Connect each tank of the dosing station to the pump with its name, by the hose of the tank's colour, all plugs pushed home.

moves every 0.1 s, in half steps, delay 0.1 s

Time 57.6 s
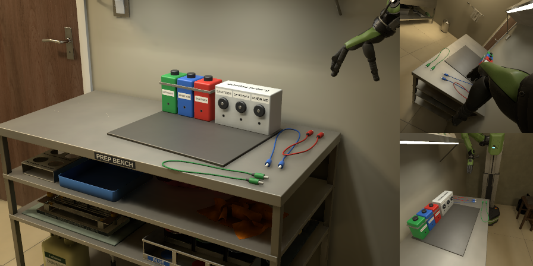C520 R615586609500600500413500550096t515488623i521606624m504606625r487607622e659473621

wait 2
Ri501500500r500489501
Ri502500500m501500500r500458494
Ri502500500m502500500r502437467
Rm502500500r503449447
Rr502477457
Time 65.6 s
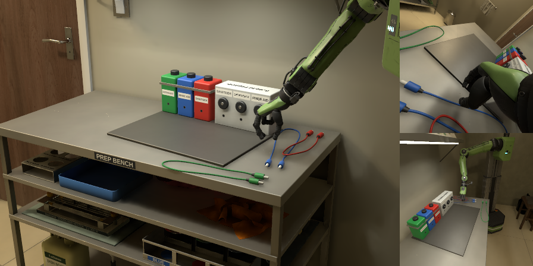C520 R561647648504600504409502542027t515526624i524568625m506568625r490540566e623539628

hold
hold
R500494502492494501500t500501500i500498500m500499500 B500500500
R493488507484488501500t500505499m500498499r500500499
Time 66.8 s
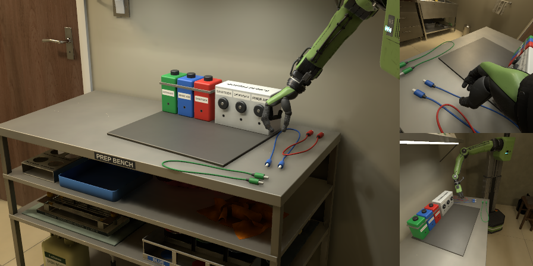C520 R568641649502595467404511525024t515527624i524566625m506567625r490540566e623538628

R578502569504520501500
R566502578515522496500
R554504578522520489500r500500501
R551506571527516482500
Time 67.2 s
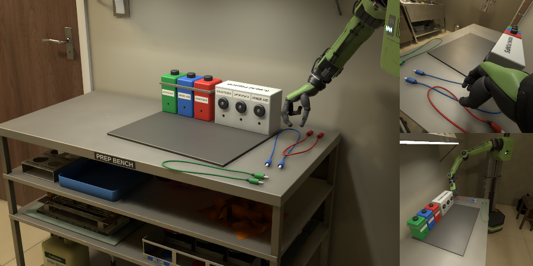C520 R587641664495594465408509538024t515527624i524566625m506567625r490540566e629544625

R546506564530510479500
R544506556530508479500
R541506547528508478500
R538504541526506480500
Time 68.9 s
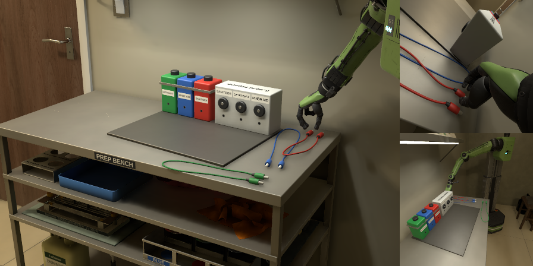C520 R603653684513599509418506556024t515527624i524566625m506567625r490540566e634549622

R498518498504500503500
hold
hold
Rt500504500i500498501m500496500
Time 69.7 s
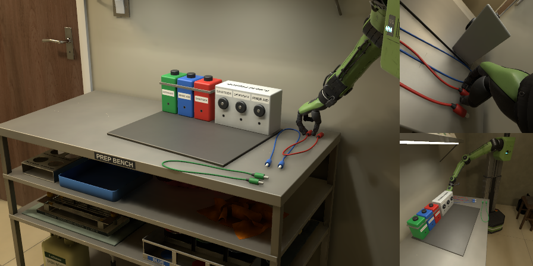C520 R602657683510599513418501557016t515531624i523563626m506562625r490540566e634556619

Rt500500499i500493500m500499500
Rt500507497i499496498m500497498r500500499
Rt502519493i498491496m500492496r500500497
Rt504530488i498487494m499487493
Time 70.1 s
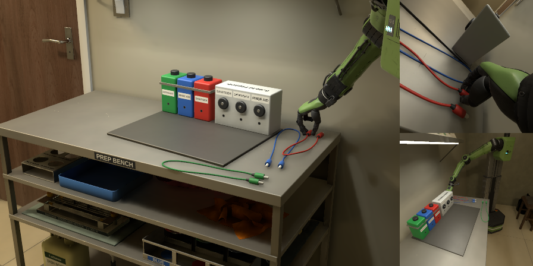C520 R602656684510599513418501557013t515532624i524560627m506560626r490540566e634556619

Rt504531487i498485494m499486493r500500497
Ri497484494m499486493r500500497
hold
Rr500500497
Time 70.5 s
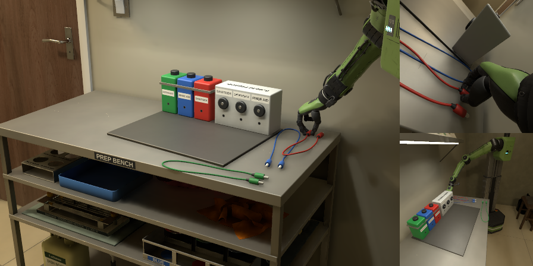C520 R602657684510599513418501557010t515535624i524560625m506559625r490540563e634556619

Rt504529487r500501497
hold
R504500499r500501497
R504476501493500495500
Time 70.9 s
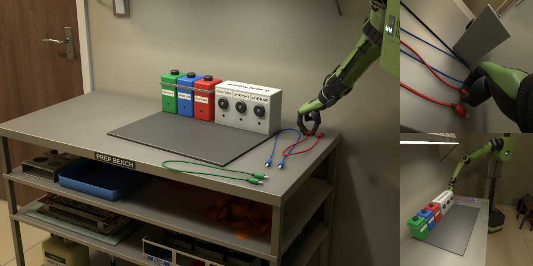C520 R602657683510599513418501557010t515535624i523560625m505559625r490541559e634556619

R498454500490502488500
R477456494501504482500r500501499
R457474481518508479500
R446484461528512480500
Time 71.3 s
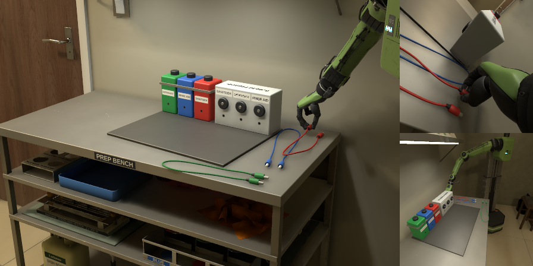C520 R601650683518598510419509558010t515535624i523560626m505559625r490542557e632544624

R443484442531514487500
R441486426527516496500
R437490415523518506500
R428496417516520513500
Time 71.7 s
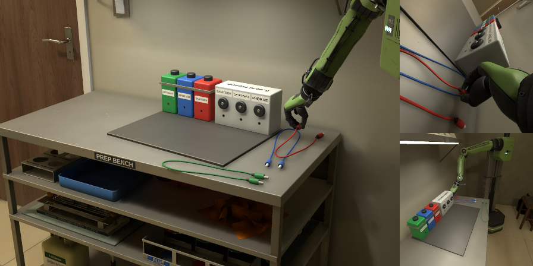C520 R590647673529592527426504567010t515535624i523560626m505559625r490542556e626537628

R419500428509520518500
R404500452505520519500
R393500474503520517500
R390500492502520514500
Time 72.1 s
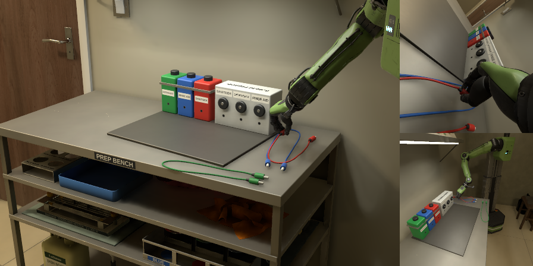C520 R572647658523592531437490577010t515535624i523560626m505559625r490542556e630552622

R388498502500520514500
R387498508496520512500
R387498512492520509500
R385496512489520508500
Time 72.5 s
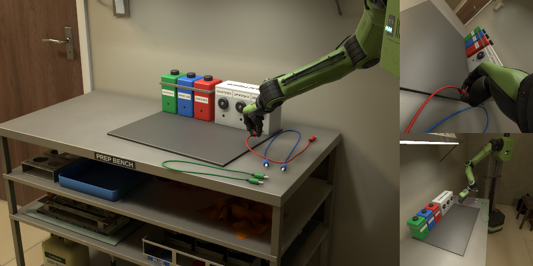C520 R549647657519594527450485586010t515535624i523560626m505559625r490542556e618571612

R389496510487520506500
R401508500483514505500
R418522493481506505500
R447532491485500504500
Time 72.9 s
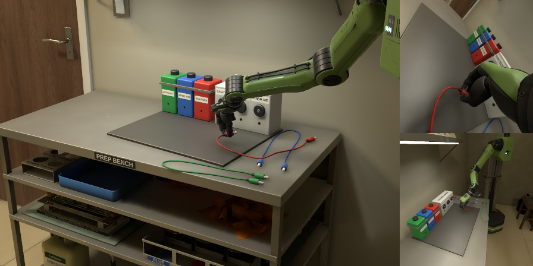C520 R526648658518597514463493593010t515535624i523560626m505559625r490542556e593579603

R472532496489498504500
R492520499
R498506500
hold
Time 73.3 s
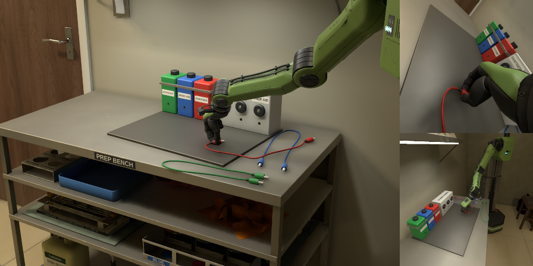C520 R518654657516598506463500593010t515535624i523560625m505559625r490542556e580578598

hold
Rt502522492i499488496m500490496r500501500
Rt501508498i500496499m500497499r500501500
Rt500499500i500501500m500501500r500499500
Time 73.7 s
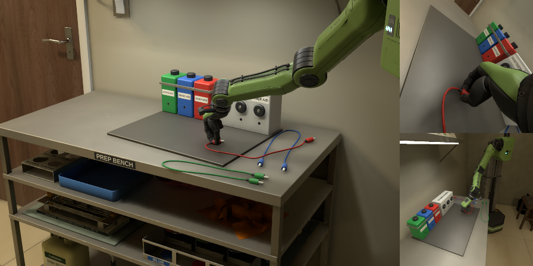C520 R518654657516599506463500593010t515535624i523560625m505559625r490542556e580578598

Rt500498500i499502500m500502500r500499500
Rt500497500i499503500m500503500
Rt500497500i500504500m500504500
Rt501495500i501506500m500505500r500499504
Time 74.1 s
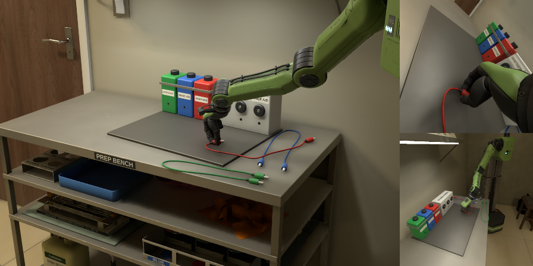C520 R518654657516599506463500593015t514532624i523562626m506561625r490542556e580578598

Rt501497500i501506500r500499505
R502502500i502506500r500500506
Rm501501500r500499506
Ri501504501
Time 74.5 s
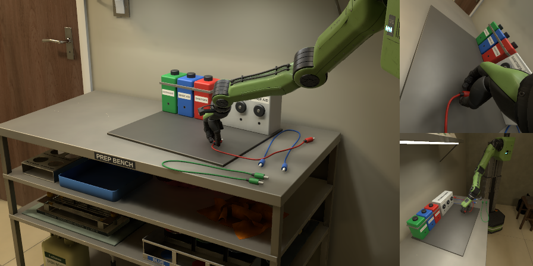C520 R518654657516599507463500593023t515528624i523566625m506567625r490541561e580579598

Ri501504501r500499503
R500496500m500499500
R500474500504502499500i501503501
R501452504508500499500i500500501
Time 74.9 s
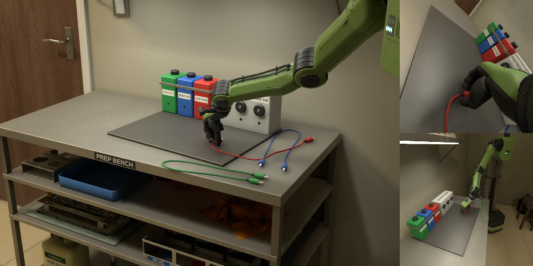C520 R518654657516599507463500593025t515527624i524569625m507567625r490540566e581579598

R506452513515490510500i499497500
R513464520519478523500
R521474520519466531500i499497499
R528478513513458532500
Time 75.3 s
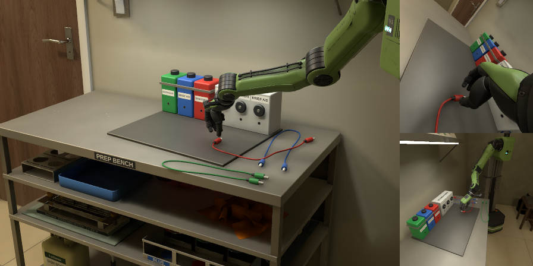C520 R519645660507598517457487589024t515527624i524568626m506566625r490540566e593579603

R538478502505452529500
R548476494498450522500
R557484483490448513500
R565494476481448505500
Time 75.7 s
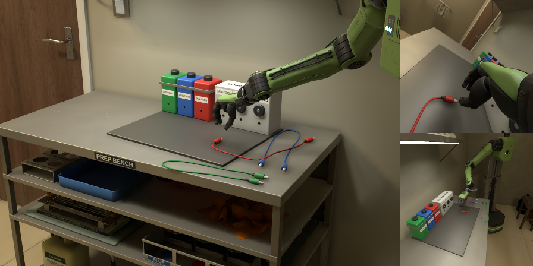C520 R525640661480596521435472570024t515527624i523566625m506566625r490540566e615568615

R573500473474450496500
R581504473469454489500
R594506473466458484500
R605506475464462482500
